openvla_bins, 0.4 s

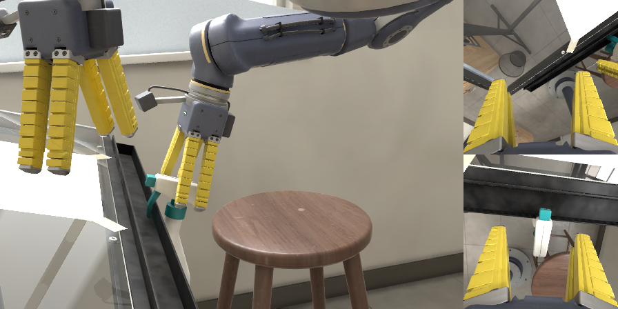R -82 62 829, -28 94 19, -27 -27 92, 110. L -152 -2 544, 4 96 29, 26 -29 92, 110. Camera 1058, -4 -96 -29

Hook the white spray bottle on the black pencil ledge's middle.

138 92 121 128 128 128 255 128 128 128 128 128 128 255
